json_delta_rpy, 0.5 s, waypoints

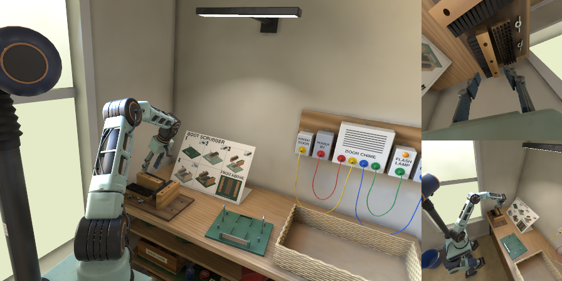R 610 263 924, 7 43 -90, -97 23 3, 65. Base. Camera -382 -436 1481, 88 35 -32, 39 -92 8

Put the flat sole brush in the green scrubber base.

{"arm": {"position": {"x": 5.1, "y": -5.4, "z": -65.9}, "rotation": {"roll": -0.2, "pitch": -1.1, "yaw": 1.5}}}
